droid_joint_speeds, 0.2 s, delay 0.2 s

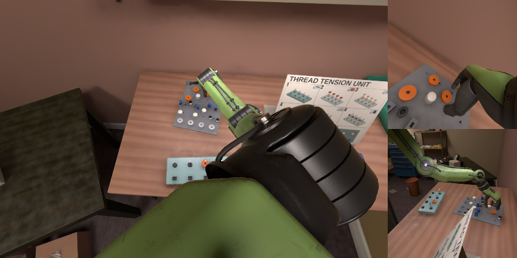R joints 20 28 56 -52 45, 533 -490 49, -3 -2 -100, 65 -76 -1, 29, tips 15 16 124, 15 77 126, 6 43 74, -10 40 66. Torso joints 849. Base. Head -40 62. Camera 99 -42 785, 36 -30 -88, -64 -77 0

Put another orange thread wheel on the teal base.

[0.17, -0.02, -0.39, 0.26, -0.12, 0.70, 0.000, 0.000, 0.000, 0.000, 0.000, 0.000, 0.000, 0.000, 0.000, 0.000, 0.000, 0.000, 0.000, 0.000, 0.000, 0.00, 0.00, 0.00]
